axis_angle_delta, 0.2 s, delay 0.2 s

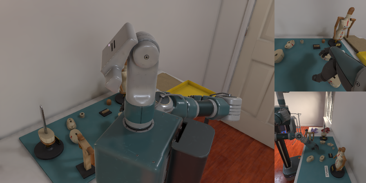R 303 -433 126, 35 29 -89, 66 -75 1, 76, tips 15 1 125, 24 92 126, 6 92 125, -10 40 66, -22 39 59. Base. Camera -131 436 891, 33 -78 -54, -90 -42 5

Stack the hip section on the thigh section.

position: -6.3 -5.6 -4.8; rotation: 0.00 0.01 -1.00 21.9; thumb: 0.0 0.0 0.0; index: 0.0 0.0 0.0; middle: 0.0 0.0 0.0; ring: 0.0 0.0 0.0; little: 0.0 0.0 -0.1
base: 0.0 0.0 0.0
